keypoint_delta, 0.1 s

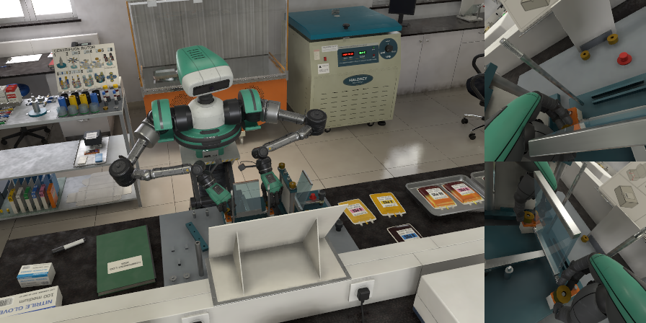R -112 1105 1408, 6 99 9, 78 1 -62, 24, tips 14 28 124, 24 67 125, 6 67 125, -10 40 63, -21 39 57. L 69 1104 1446, -5 100 7, -52 -9 85, 25, tips 15 -27 124, 24 -67 125, 6 -68 125, -10 -40 63, -22 -40 57. Base. Camera 1187, -2 52 85, 100 4 0

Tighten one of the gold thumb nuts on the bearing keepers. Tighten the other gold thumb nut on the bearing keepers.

R501499497509500490490500517t501506499i499499500m500498500r500500502l500500502 L501500500503501482494498515t500493499i500502500m500502500r500500502l500501502 B500500500
